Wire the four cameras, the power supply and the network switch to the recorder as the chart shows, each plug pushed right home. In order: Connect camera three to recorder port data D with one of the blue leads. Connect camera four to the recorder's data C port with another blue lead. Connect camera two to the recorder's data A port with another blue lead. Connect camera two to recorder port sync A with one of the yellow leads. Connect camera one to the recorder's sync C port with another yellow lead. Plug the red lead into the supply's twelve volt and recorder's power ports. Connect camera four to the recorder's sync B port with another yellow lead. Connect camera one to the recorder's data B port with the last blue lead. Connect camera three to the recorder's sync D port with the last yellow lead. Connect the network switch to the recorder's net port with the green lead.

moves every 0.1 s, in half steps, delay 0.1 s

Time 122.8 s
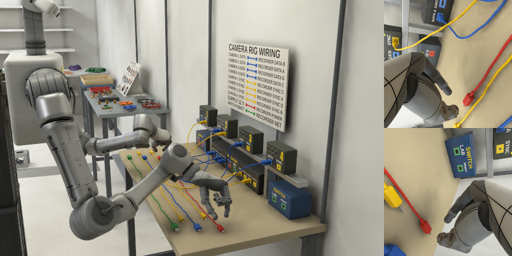C515 R522650536524576440593499536010t515532635i517570635m506547580r489543571e432629492 L461650698477577560406500465010t515468634i516430636m507453580r489457571e370639680

R498500499
R497508501 L499508502500500504500
R497518501501502503500 L500516504499500508500
R495528502 L502526505496500509500e509496505
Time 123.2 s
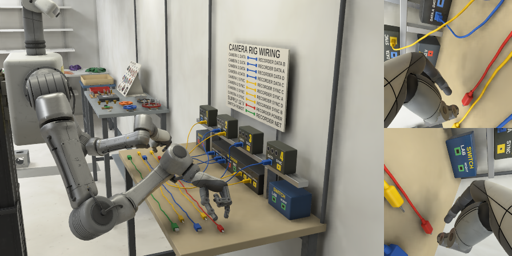C515 R522651536523576440593500536010t515532635i517570635m506547580r489543571e432629492 L461651699476576560406498465010t515468634i516430636m507453580r489457571e370639680

R496532500 L504530506497500507500
R496530500 L500530504
R496524500 L497524501
R497516501 L494516498
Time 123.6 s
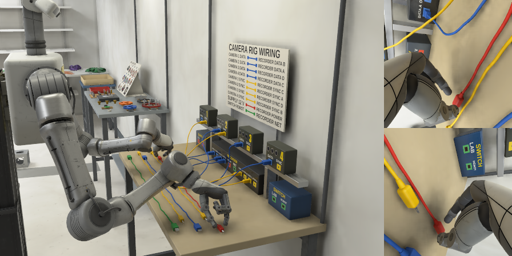C515 R521658536522577440594501535010t515532635i517570635m506547580r489543571e430631493 L462658700472576559407493465010t515468634i516430636m507453580r489457571e371638680

R497508501 L496508499
hold
L497500501
Rt501503500i500499500 Lt500499500i500503500
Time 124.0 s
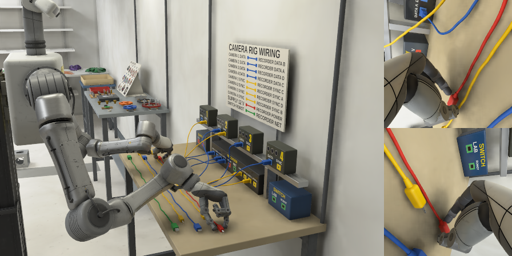C515 R521660536522577440594500535010t515532635i517570635m506547580r489543571e429631493 L462659699472576559407493465010t515468634i516430636m507453580r489457571e370639680

Rt501506500i500496500 Lt501496500i501506500
Li501506500
Rt501505500i500495500 Li501506500
Rt501505500i501495500 Lt500497501i500506500
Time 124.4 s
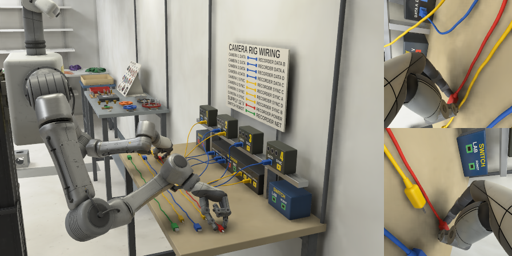C515 R521660536522577440594500535003t516537635i517566635m506547580r489543571e429631493 L461659699472576559407493465004t516465634i517436636m507453580r489457571e370639680

Rt500501500i500499500 Lt500501500i500502499
Rt501514495i502486495m500500498r500500499 Lt501489496i502512495m500500499r500500499
Rt503528488i505473488m500500496r500500497 Lt502476491i504523490m500500497r500500497
Rt505537481i507465481 Lt504466485i506531484m500500496
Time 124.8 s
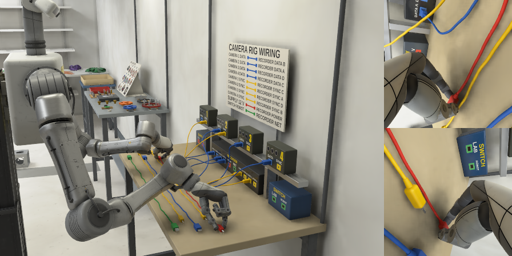C515 R521660537522577440594500535000t517539634i517564635m506547579r489543570e429631493 L461659699472576559407493465002t516465634i518439635m507453579r489457570e370639680

Rt504535482m500500497r500500497 Lt504466485i504532483r500500497
Rt504535482i507465481m500500497r500500497 Lt504465483i502533481m500500497r500500497
Rt504535482m500500497r500500497 Lt505465483m500500497r500500497
Rt504535482m500500497r500501497 Lt505465483m500500497r500500497
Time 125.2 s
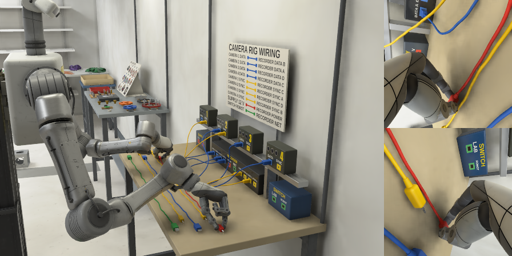C515 R521660536522577440594500535000t517541634i517564635m507547575r489544566e429631493 L461659699472576559407493465001t516463634i518440635m507453575r489456566e370639680

Rt504535482m500500497r500501497 Lt505465484m500500497r500499497
Rt504535482m500500497r500501497 Lt505466484i507533482m500500497r500499497
R496492499t504535482m500500497r500501497 L494492500t505465483m500500497r500499497
R492484499t504535482m500500497 L490484498t505465483m500500497r500499498
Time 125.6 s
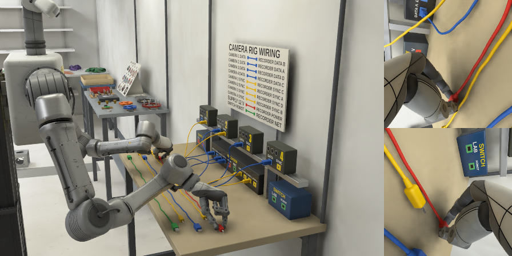C515 R521660536522577440594500535000t517541634i517564635m507548572r489545562e429631493 L461659699472576559407493465001t516463634i517440635m507453571r489455562e370639680

R484470496t504535482m500500497r500501498 L485472494t505466483m500499497
R475460492t504535482m500501498r500501499 L476462491t505466483r500498499
R461452485t504535482m500501498 L462454487t504466484
R448450480t504535483r500501500 L449452482t504466484
